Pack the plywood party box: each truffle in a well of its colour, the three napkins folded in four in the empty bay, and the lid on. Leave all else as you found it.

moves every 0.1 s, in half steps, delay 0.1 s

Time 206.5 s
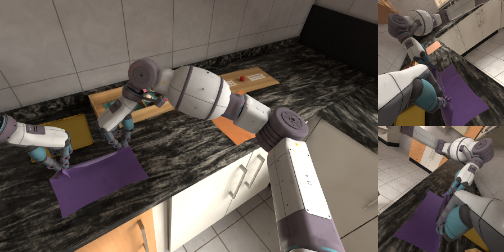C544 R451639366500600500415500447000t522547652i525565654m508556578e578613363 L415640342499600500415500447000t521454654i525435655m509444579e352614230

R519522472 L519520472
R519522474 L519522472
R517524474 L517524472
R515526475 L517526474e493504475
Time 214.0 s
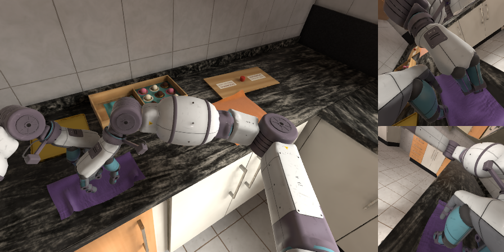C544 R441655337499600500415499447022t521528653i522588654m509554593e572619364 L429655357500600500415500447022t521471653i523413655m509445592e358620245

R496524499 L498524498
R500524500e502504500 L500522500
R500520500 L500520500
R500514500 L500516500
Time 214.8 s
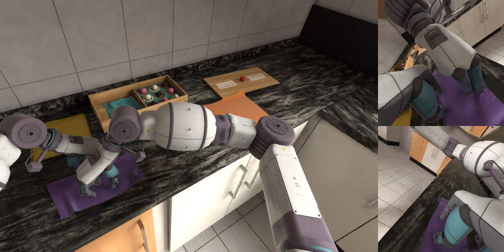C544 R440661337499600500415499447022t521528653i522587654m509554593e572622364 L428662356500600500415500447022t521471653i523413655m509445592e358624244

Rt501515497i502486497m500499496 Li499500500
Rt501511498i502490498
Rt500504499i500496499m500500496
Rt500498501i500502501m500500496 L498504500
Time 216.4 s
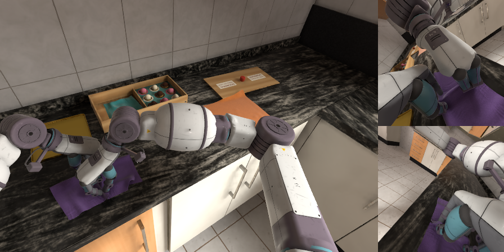C544 R440662337499600500415499447000t523548651i525568652m509556579e572622364 L428662356500600501415501447009t522463653i523421655m509445592e358624244

Lt499497500
Lt499497500i500505500
Ri502490497 Lt499497500i500505500
Lt500496500i501505500
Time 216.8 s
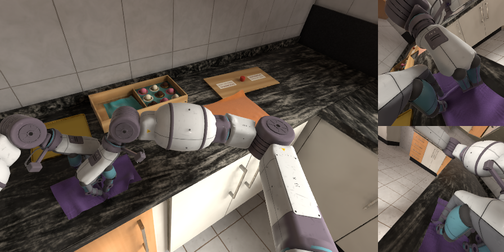C544 R440662337499600500415499447000t522548651i525568652m509556578e572622364 L428662356500600501415500447003t521459653i524426655m509445593e358624244

Rt501511497 Lt500496500i501507499
Lt500496500i501507499
Ri501490496 Lt500496500i501507499
Rt500512496i501489496 Lt500495500i501507499
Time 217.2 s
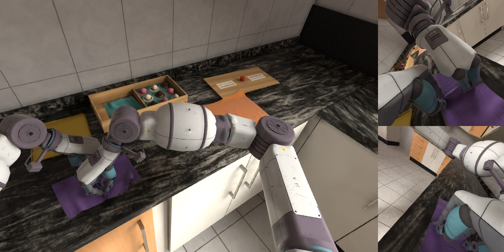C544 R440662337499600500415499447000t523548652i525568653m509556578e572622364 L428662356500600501415500447000t521456653i524430656m509445593e358624244

Lt500494500i501507499
Rt501512496 Lt500493499i500504499
Lt501493498i501508498
Lt502486495i503515495m500500497
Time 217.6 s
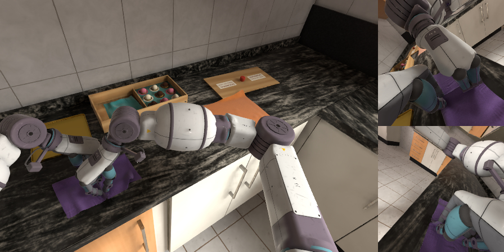C544 R440662337499600500415499447000t522549652i525568653m509556578e572622364 L428662356500600500415500447000t521454654i524432656m509445593e358624244

Ri502488496 Lt503479493i504520493m500501496
Lt503478493i504521492
Lm500500496
Li497519492m500500496
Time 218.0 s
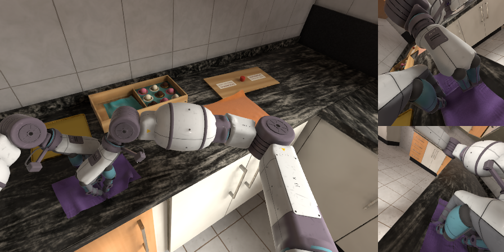C544 R440661337499600500415499447000t522548652i525568653m509556578e572622364 L428662356500600500415500447000t522453654i531436655m509446589e358624244

Rt501513496 Lt503481493i491515493m500500496
Lt505482494i493516493m500500496
Li501520492m500500496
Ri502487495 Lm500500496
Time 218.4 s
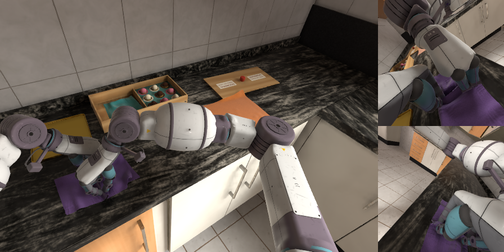C544 R440661337499600500415499447000t522549652i525568653m509556578e571622364 L428662356500600500415500447000t511448652i525435655m509446584e358624244

Rt501513495 Lm500500497
Lm500499497
hold
Lm500499499
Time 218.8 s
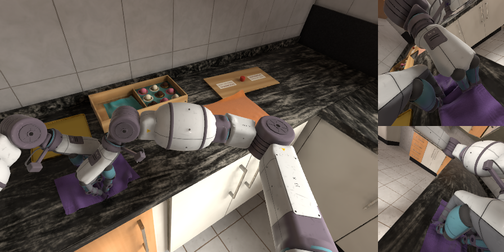C544 R440661337499600500415499447000t522549652i525569653m509556578e572622364 L428662356500600500415500447000t512449652i526436655m509445579e358624244

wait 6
R500492500 L498492502
R500478500 L498480500e500484502
R500462498 L498462500i502520492e501478504
R502450498 L500450500e501474504
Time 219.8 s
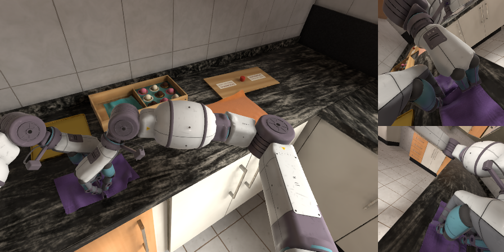C544 R440658337499600499415499447000t522549652i525568653m509556578e571621364 L428659356500600500415500447000t512449652i527436655m509445579e358622244

R502446498 L500444500e501474506
R500444500 L500442500e501472504
R500448500 L500446500t507482494e504474507
R500446502 L498446502e504474507
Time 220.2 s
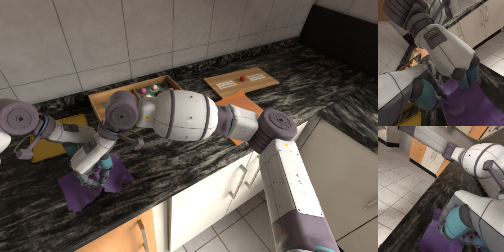C544 R440647337499600500415499447000t522549652i525568653m509556578e570616364 L428648356500600500415500447000t516448652i533438655m509445579e358617245

R500446502 L500448500e504476507
R500448500 L500446500e504476507
R500444500 L500444502e503476505
R501448504 L498446502e506476511
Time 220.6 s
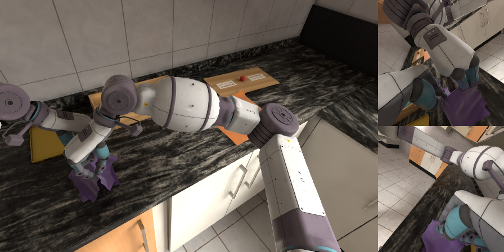C544 R440635337499600500415499447000t522549652i525568653m509556578e569610364 L428636356500600500415500447000t516448652i533438655m509445579e359611246

R497446507 L497446507e509472515
R496448509 L498448511e509474513
R496450513 L496450513e512472518
R497450517 L495450515
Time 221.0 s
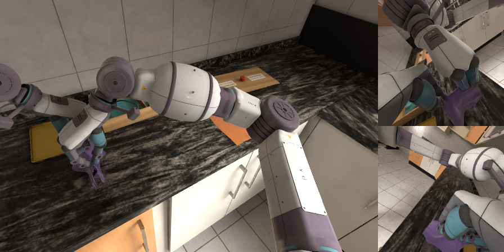C544 R439624338499600499415499447000t522549652i525568653m509556578e567604364 L427625358500600500415500447000t516448652i533438655m509445579e360606249

R495450517 L495448517
R495452517 L497452517
R495454515 L495456515
R496462511 L496462513
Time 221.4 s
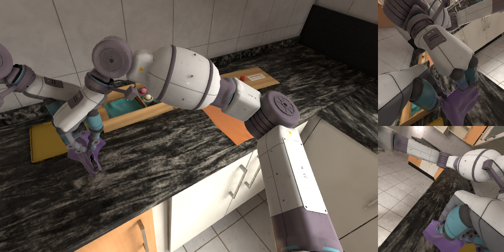C544 R439613342499600499415499447000t522549652i525568653m509556578e564599363 L426614361500600500415500447000t516448652i533438655m509445579e363601253

R498472509 L498470509e507478507
R499480506 L499480506
R499490504 L499490504
L498498502
